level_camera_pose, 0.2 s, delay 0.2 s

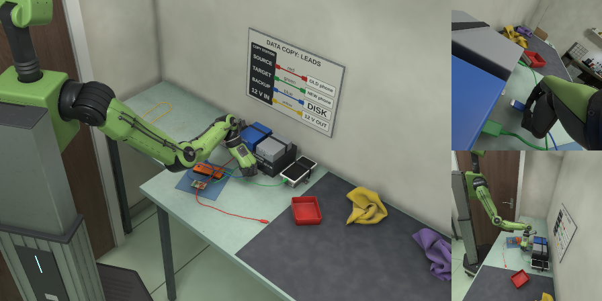R 96 1285 1373, 5 100 1, 63 -2 -78, 0, tips 16 38 107, 19 51 109, 7 45 64, -10 43 57. Base. Camera 1305, 1 65 76, 100 -1 0
R524821593505600501563498422000t500500500i500500500m500500500r500500500 B500500500

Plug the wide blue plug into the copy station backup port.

R525820595500600499567499426000t502511494i502489492
